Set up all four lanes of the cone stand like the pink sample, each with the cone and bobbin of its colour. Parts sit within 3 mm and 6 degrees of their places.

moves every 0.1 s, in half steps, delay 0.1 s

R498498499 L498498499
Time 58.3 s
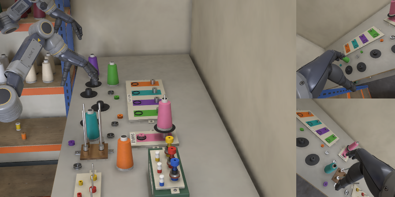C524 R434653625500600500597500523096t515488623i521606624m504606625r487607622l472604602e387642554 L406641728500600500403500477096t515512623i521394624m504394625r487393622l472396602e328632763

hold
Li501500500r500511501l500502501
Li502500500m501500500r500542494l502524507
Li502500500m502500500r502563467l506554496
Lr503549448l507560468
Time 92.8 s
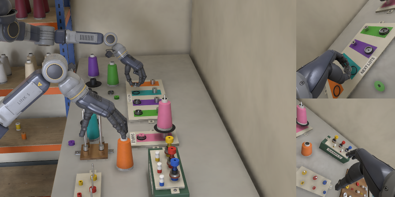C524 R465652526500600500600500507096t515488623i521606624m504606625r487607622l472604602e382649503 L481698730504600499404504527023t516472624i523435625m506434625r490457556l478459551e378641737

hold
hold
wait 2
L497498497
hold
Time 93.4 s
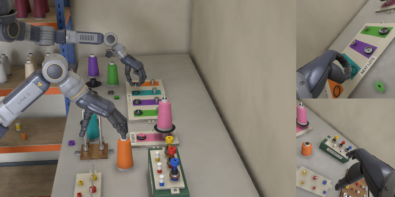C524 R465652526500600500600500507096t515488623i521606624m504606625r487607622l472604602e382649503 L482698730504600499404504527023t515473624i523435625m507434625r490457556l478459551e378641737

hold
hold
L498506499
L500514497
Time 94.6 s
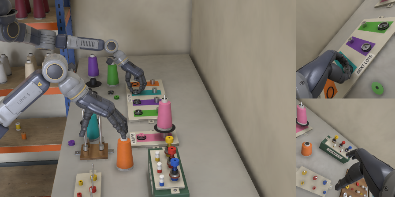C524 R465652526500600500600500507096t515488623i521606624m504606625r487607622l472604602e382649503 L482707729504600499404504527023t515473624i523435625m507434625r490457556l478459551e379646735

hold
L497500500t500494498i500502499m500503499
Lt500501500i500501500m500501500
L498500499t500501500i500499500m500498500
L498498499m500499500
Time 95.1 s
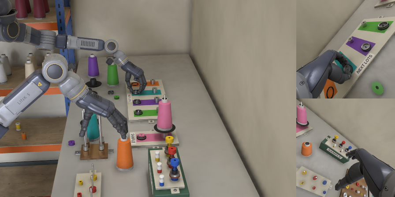C524 R465652526500600500600500507096t515488623i521606624m504606625r487607622l472604602e382649503 L482707729504600499404504527025t515474624i524435625m507434625r490457556l478459551e379646735

L497486500t500501500i500497500m500497500
L494472501t500503500i500496500m500497500e498484509
L483462502498494499500t500506500i500494500m500494500r500501502l501502502e483478517
L468458505498488499500i500495500r500502506l500502505
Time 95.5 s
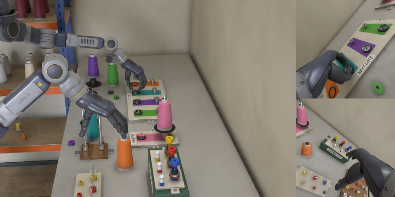C524 R465652526500600500600500507096t515488623i521606624m504606625r487607622l472604602e382649503 L481703729504600499404504526031t515476624i524431625m507430625r490457556l478459551e378644736

L443462510500482500500t500503500r500502504l500501504
L423474512499476502500i500498500r500503504l500499504
L412486514499474502500r500502504l501500504
L411498515500472500500l501501504e411496508
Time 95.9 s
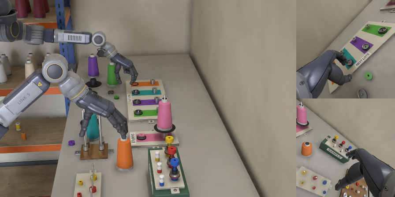C524 R465652526500600500600500507096t515488623i521606624m504606625r487607622l472604602e382649503 L465696732504600499400504509039t515480624i524426625m507426625r490461562l478460557e360641741

L422506511500476500500
L438508509499480502500r500500502
L462506505499488502500r500499501
L482504503500494500500r500499501
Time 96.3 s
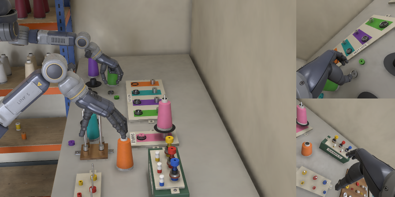C524 R465652526500600500600500507096t515488623i521606624m504606625r487607622l472604602e382649503 L452697734504600500400504494039t515480624i524426625m507426625r490461565l479461559e347642741

Lr500499501
hold
L498498499
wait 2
L497510500
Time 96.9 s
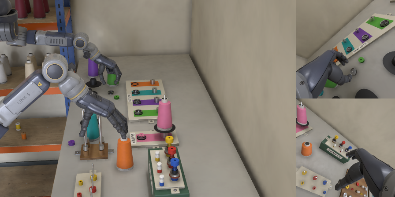C524 R465652526500600500600500507096t515488623i521606624m504606625r487607622l472604602e382649503 L451698734505600500400505492039t515480624i524426625m507426625r490460566l479461560e345642740

L497522500
L499532502
L499538502502502501500
L499536502e508510496
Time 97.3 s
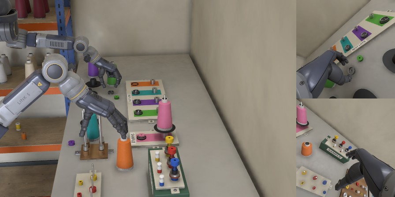C524 R465652526500600500600500507096t515488623i521606624m504606625r487607622l472604602e382649503 L451703734504600500400504492039t515480624i524426625m507426625r490460566l479461560e345645739

L498528499e505508497
L497520500e503508497
L498514499t500496500i500504500m500504500
L498508499t500489500i500511500m500511500
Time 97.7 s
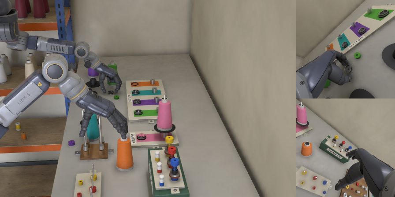C524 R465652526500600500600500507096t515488623i521606624m504606625r487607622l472604602e382649503 L451709735504600501400504493039t515480624i524426625m507426625r490460566l479461560e346647739

Lt500496500i500501500m500501500r500500499
Lt500499500i500501500m500502500r499500500
Lt500499500i500501500m500501500
Lt500494498i500505499m499505499r500500499l500500499
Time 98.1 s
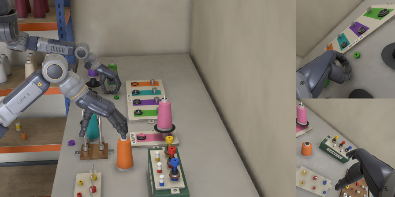C524 R465652526500600500600500507096t515488623i521606624m504606625r487607622l472604602e382649503 L451710734504600501400504493029t515475624i524431625m507432625r490460566l479461560e346648738

Lt501489497i499507499m499506498r500500497l500500497
Lt501487497i499506499m500507498l501500497
Lt501489498i499506499r500500497
Lr500500497l501499497
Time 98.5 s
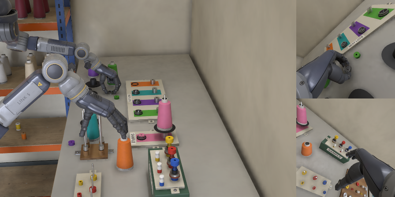C524 R465652526500600500600500507096t515488623i521606624m504606625r487607622l472604602e382649503 L451710734504600501400504493023t515472624i524434625m506434625r490460563l479461557e346648738

L499488502
L500476503t501489497r500500497l500500498
L512462510r500499497l500500498
L529454521
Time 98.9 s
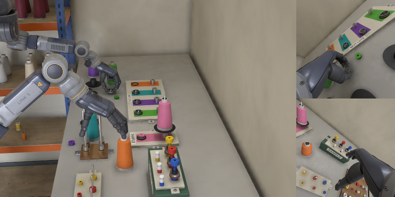C524 R465652526500600500600500507096t515488623i521606624m504606625r487607622l472604602e382649503 L452707735504600501400504493023t515472624i524434625m507434625r490460560l479460554e346647739

L548454539
L564460552r500499498l500499498e567468513
L573474556e577474506
L576488559e583488495
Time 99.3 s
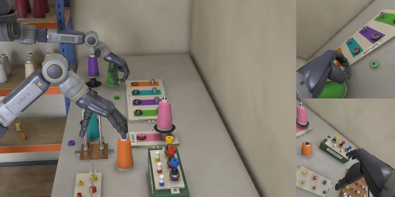C524 R465652526500600500600500507096t515488623i521606624m504606625r487607622l472604602e382649503 L464698744504600500400504493023t515472624i524434625m507434625r490459557l478460552e356640742

L568500555r500499499l500499499e580498487
L558508547e571500483
L535506530
L514502514
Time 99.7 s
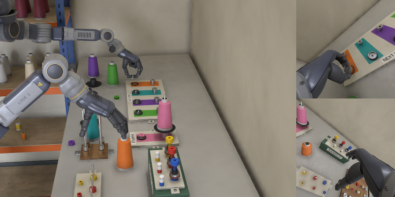C524 R465652526500600500600500507096t515488623i521606624m504606625r487607622l472604602e382649503 L478698756503600500400503493023t515472624i524434625m507434625r490458556l478458551e374639740

hold
hold
hold
hold
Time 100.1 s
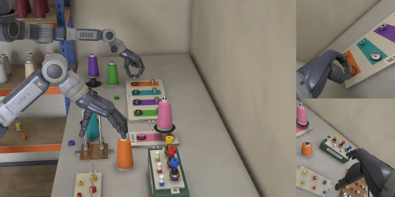C524 R465652526500600500600500507096t515488623i521606624m504606625r487607622l472604602e382649503 L479698757504600500400504493023t515472624i524434625m507434625r490458556l478458551e376639739

hold
L498506499
L500514500
L499522502
L497528500
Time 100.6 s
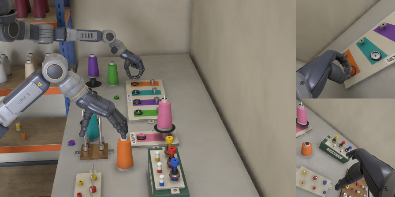C524 R465652526500600500600500507096t515488623i521606624m504606625r487607622l472604602e382649503 L480700757504600501400504493023t515472624i524434625m507434625r490458556l478458550e377640738

L498524499
L497518500
L498512499
L498506499500500497500
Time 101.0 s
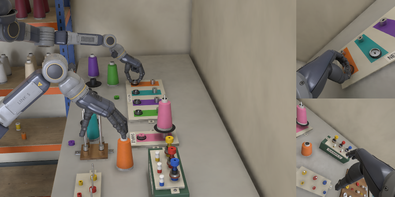C524 R465652526500600500600500507096t515488623i521606624m504606625r487607622l472604602e382649503 L480706757504600500400504493023t515472624i524434625m507434625r490458556l478458550e377643737

hold
L497500500
hold
hold
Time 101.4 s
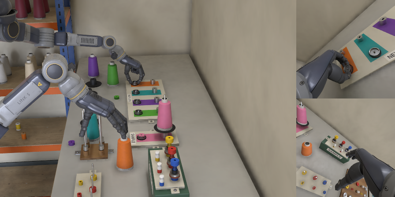C524 R465652526500600500600500507096t515488623i521606624m504606625r487607622l472604602e382649503 L480707757505600500400505493023t515472624i524434625m507434625r490458556l478458550e377644736

Lt500492498i499505499m500504499r500499500
L498502499t500497500i500502500m500501500r500499500
Lt500501500i500499500m500499500r500501500
L497498500r500501500
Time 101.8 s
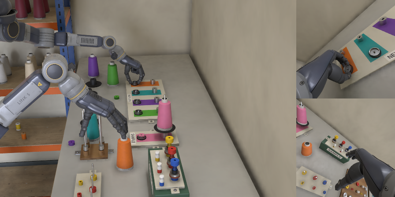C524 R465652526500600500600500507096t515488623i521606624m504606625r487607622l472604602e382649503 L480707757505600500400505493024t515474624i524434626m507435625r490457556l478458550e377644736

L497486500t500501500i500498500m500498500
L497472503500498500500t500502500i500497500m500497500
L493464515500492500500t500506500i500494500m500493500r500500502l500501501e497474513
L487464528500486500500t500503500i500497500m500497500r500501504l501502505
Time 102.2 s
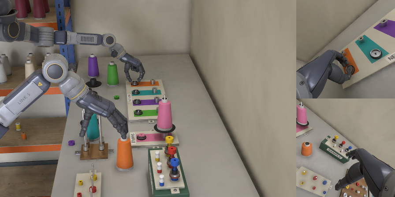C524 R465652526500600500600500507096t515488623i521606624m504606625r487607622l472604602e382649503 L480703758505600500400505492029t515475624i524431625m507431625r490458556l478458550e377643737

L482476547500476500500r500503504l500501504
L478490562500468500500r500501506l501502504
L475496570500464500500l501501504
L473496568500464500500l501500504
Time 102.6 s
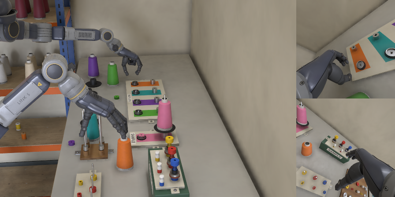C524 R465652526500600500600500507096t515488623i521606624m504606625r487607622l472604602e382649503 L476699769505600501404505472034t515478624i524429625m507429625r490460562l479461556e374638740

L465496559500464500500r500500502e488484508
L454496548500464500500r500500502
L440496533500464500500l500500501
L431496524500464500500
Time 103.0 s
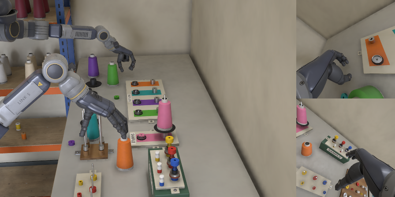C524 R465652526500600500600500507096t515488623i521606624m504606625r487607622l472604602e382649503 L467699782504600502416504446034t515478624i524429625m507429625r491460565l479461559e371635742

L428498519500464500500
L429498517500466500500e452492508
L435498517500468500500e459492506
L446496516500472500500e468496502
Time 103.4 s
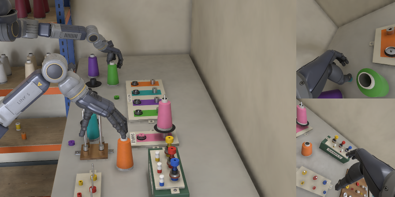C524 R465652526500600500600500507096t515488623i521606624m504606625r487607622l472604602e382649503 L451698786503600504433505426034t515478624i524429625m507429625r491460566l479461560e358634744

L465498508499484502500
L482500503499492502500
hold
hold
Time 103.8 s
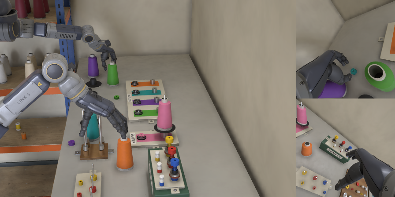C524 R465652526500600500600500507096t515488623i521606624m504606625r487607622l472604602e382649503 L445698788503600503442504419034t515478624i524429625m507429625r491460566l479461560e353634744

L498498499
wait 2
L498508499
L498520499
L498532499
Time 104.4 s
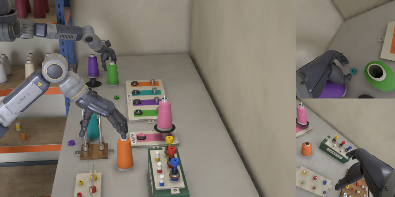C524 R465652526500600500600500507096t515488623i521606624m504606625r487607622l472604602e382649503 L445700788503600503442504419034t515478624i524429625m507429625r491460566l479461560e353634744

L498538499
L498534499
L500528497501502498500
L498520499
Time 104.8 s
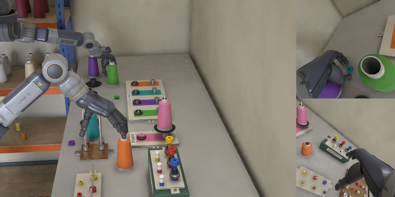C524 R465652526500600500600500507096t515488623i521606624m504606625r487607622l472604602e382649503 L445707788503600503442504419034t515478624i524429625m507429625r491460566l479461560e354638743

L497512500t500496500i500505500m500504500
L498506499t500489500i500511500m500511500
L498502499t501495499i499502499m500502499
Lt501490498i499504499m499503499r500500498l500500498
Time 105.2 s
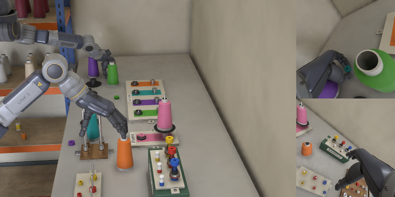C524 R465652526500600500600500507096t515488623i521606624m504606625r487607622l472604602e382649503 L445710788503600504441505419022t515472625i524436626m507436625r491460566l479461560e355640742

Lt501488497i499505498m499504498r500500497
Lt500490498i499507499l501500497
Lt500492498r500500497
Lr499500497l501499498
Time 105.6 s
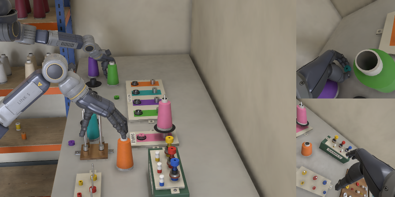C524 R465652526500600500600500507096t515488623i521606624m504606625r487607622l472604602e382649503 L445710788503600504441505419019t515469624i523436625m506436624r491460563l479461557e355640742

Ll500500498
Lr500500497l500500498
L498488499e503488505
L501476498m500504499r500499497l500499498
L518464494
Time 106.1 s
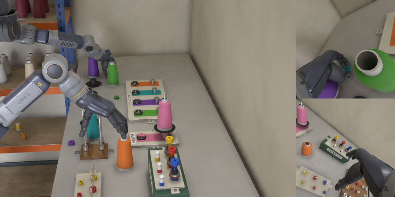C524 R465652526500600500600500507096t515488623i521606624m504606625r487607622l472604602e382649503 L445710788503600504441505419019t515469624i523436625m506436624r490460559l479460554e355639742

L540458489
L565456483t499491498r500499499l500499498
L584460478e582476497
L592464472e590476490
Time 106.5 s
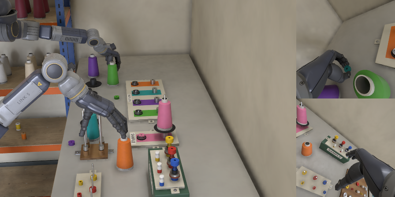C524 R465652526500600500600500507096t515488623i521606624m504606625r487607622l472604602e382649503 L454701786503600504441505419019t515470624i523436625m506436625r490459557l478459552e362636743

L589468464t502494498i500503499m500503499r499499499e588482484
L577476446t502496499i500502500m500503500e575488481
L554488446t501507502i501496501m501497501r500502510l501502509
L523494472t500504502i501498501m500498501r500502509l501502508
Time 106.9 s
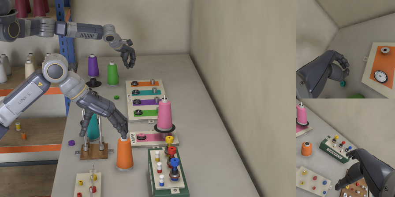C524 R465652526500600500600500507096t515488623i521606624m504606625r487607622l472604602e382649503 L474695777503600503441504419003t515459621i523442624m506441623r490458556l478459551e379631740

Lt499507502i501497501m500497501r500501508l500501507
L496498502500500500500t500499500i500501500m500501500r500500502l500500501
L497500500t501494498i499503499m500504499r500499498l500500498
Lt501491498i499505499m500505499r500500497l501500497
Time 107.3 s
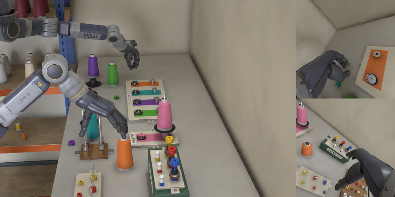C524 R465652526500600500600500507096t515488623i521606624m504606625r487607622l472604602e382649503 L477694774503600504442505419012t515465624i524439625m506439624r490460566l478461559e382631739

L493500502t500494498i500503499m500503499
L473502514t500503501i500497501m500497501r500501500l501500500
L450506529t499515502i501489501m500489501r500500502l500500502
L429510543t499519503i501486501m500487502r500500502
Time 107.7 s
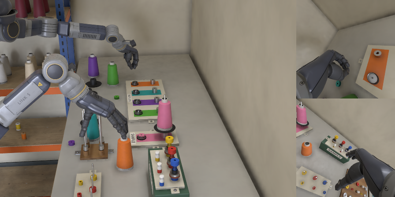C524 R465652526500600500600500507096t515488623i521606624m504606625r487607622l472604602e382649503 L475695775503600504441505419001t516458622i523442624m506442623r490460563l479461557e380632740

L419512550r500500502l500500502e435506517
L423510548500498500500e439502512
L437508537e451504507
L462506521m500499500
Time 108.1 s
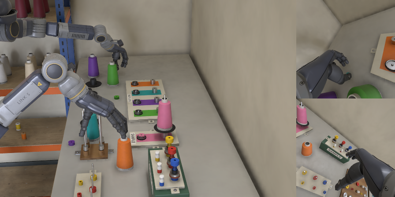C524 R465652526500600500600500507096t515488623i521606624m504606625r487607622l472604602e382649503 L459697786503600504442505419033t515477625i524429625m506429625r490460566l479461559e366633743

L482502509
L492498504
hold
hold
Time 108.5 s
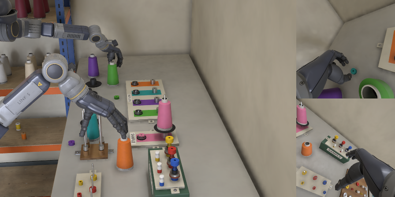C524 R465652526500600500600500507096t515488623i521606624m504606625r487607622l472604602e382649503 L453698789503600504442505419034t515477625i524429625m506429625r490460566l479461559e362634744

L498498499
hold
hold
L498508499
L498520499
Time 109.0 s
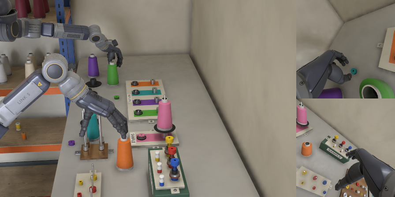C524 R465652526500600500600500507096t515488623i521606624m504606625r487607622l472604602e382649503 L453699789502600504442505419034t515477625i524429625m506429625r490460566l479461559e362634743

L500532497498500499500
L501538498
L500534500
L500528497
